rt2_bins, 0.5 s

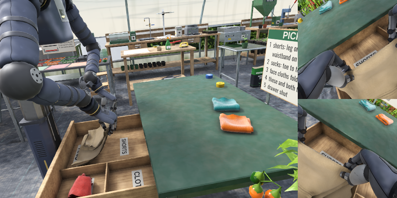R 236 -128 847, -16 22 -96, 98 12 -14, 2, tips 21 35 124, 24 54 127, 5 50 127, -13 48 122, -28 49 109. L 234 44 847, -15 -20 -97, -99 9 13, 2, tips 17 -31 125, 20 -49 125, 3 -47 125, -13 -47 121, -27 -49 109. Base. Camera 355 -960 1317, 10 92 -38, 99 -14 -9

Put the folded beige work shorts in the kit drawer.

0 148 128 106 129 121 128 255 128 128 128 128 128 128 128 128 128 128 128 128 128 128 128 148 128 106 127 121 128 255 128 128 128 128 128 128 128 128 128 128 128 128 128 128 128 128 128 128
